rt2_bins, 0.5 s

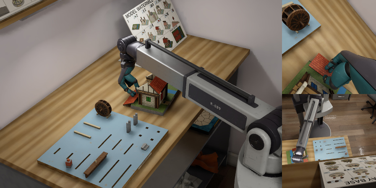R 613 -404 890, -61 10 -79, 77 -14 -62, 14, tips 15 33 122, 24 62 123, 6 62 123, -9 31 78, -18 32 70. Base. Camera 192 1135 1954, 21 -80 -56, -97 -24 -2

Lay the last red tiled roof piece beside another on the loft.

0 134 127 125 128 128 128 213 128 128 128 128 128 128 128 129 128 128 128 128 128 128 128 128 128 128
